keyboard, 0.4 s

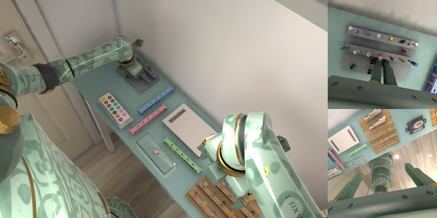R 127 565 156, 0 100 0, 48 0 -88, 110. L -114 913 691, 16 98 13, 68 -1 -74, 7. Base. Camera 932, 1 87 50, 100 -1 0

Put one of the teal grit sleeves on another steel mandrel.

L> a1 r30 x3
